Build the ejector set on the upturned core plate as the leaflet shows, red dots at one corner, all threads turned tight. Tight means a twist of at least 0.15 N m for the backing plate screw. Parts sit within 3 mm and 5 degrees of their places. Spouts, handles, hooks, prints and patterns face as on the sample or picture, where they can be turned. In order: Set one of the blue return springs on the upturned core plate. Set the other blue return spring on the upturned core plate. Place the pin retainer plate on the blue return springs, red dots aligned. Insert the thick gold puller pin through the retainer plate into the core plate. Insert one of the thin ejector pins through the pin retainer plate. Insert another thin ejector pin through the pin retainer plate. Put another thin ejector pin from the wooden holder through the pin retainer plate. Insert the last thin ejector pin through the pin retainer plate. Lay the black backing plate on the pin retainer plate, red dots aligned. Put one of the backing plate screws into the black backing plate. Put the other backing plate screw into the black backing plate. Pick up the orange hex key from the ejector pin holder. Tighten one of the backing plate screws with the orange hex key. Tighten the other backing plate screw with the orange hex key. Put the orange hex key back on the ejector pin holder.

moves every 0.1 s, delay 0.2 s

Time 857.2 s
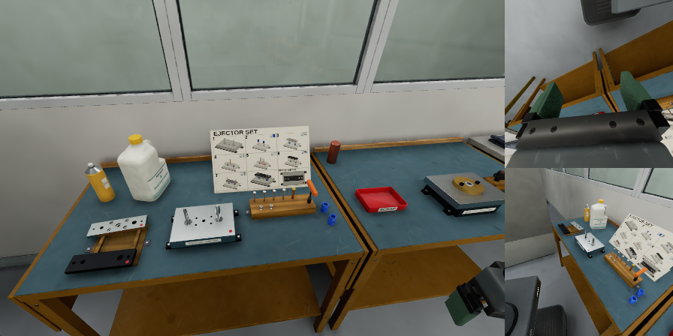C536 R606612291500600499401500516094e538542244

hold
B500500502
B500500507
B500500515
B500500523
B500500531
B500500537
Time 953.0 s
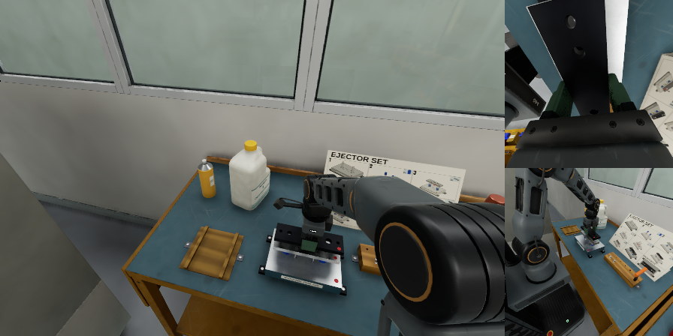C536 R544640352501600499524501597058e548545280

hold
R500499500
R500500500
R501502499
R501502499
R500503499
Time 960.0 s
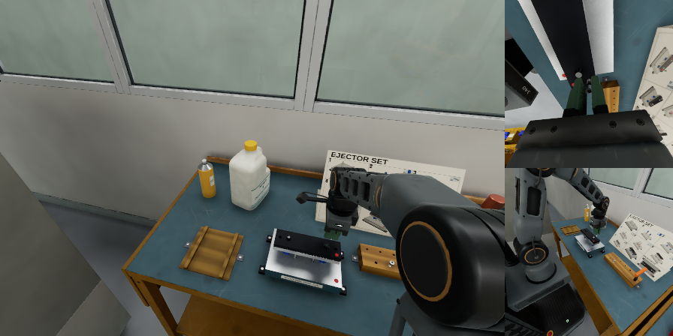C536 R554634353501600500525500597012e551545278

R450495507499499501500
R452498508
R457504507
R464510505
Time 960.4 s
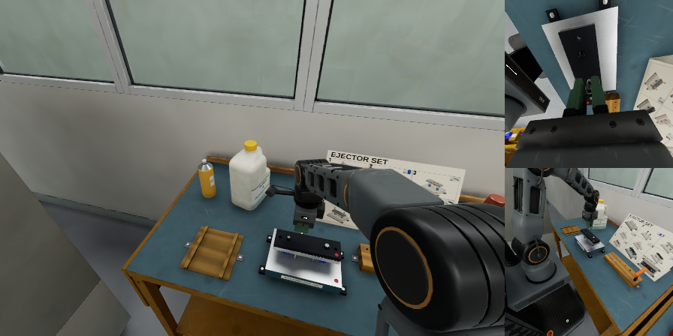C536 R533631356501600499524501597012e545546280

R478515503
R491516502
R498511501
R500504500
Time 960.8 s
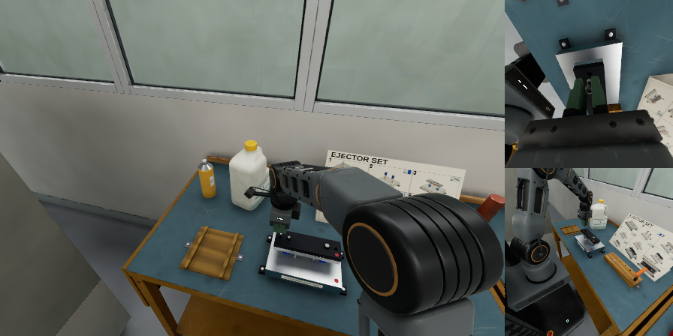C536 R523637357501600499524501597012e542548284

hold
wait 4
R501501500
R501503501
R500504501
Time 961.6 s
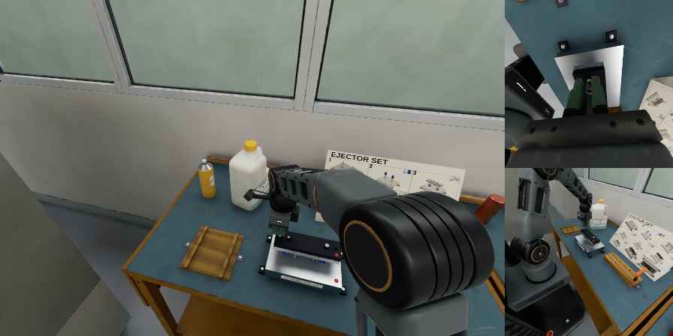C536 R523638357500600499524501597012e542548285

R500504500
R500504500
R500505500
R500508500
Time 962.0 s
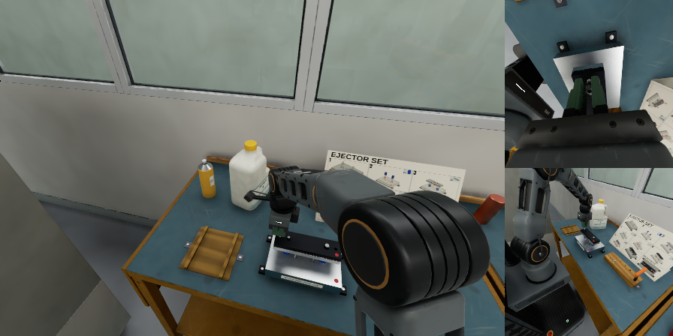C536 R523639357500600499524501597012e541548286

R500511499
R500508500
hold
R500501500
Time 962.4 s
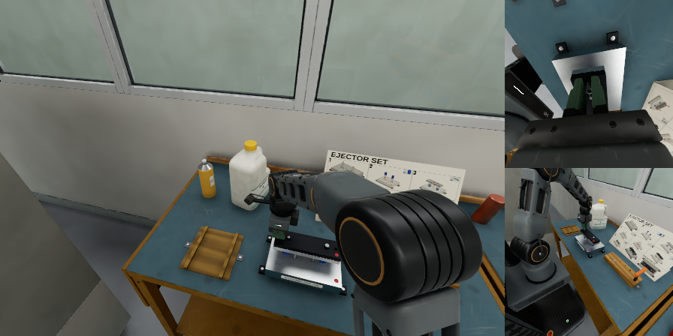C536 R523643357500600499524501597012e541549287

hold
R500501500500500500510
R500501500500500500507
R500500500
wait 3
